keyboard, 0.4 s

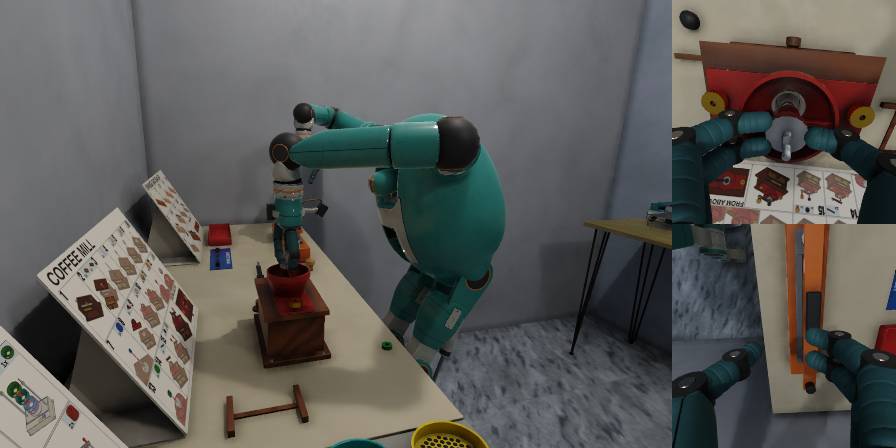R -118 187 1433, -1 100 0, -96 -1 -29, 38, tips 0 -28 145, 12 27 146, -12 27 146. L -95 280 770, -2 100 4, 31 5 -95, 25, tips 0 25 129, 12 -17 131, -12 -18 131. Base. Camera 442, 0 24 97, 100 -2 0

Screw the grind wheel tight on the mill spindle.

L> d1 e47 x15
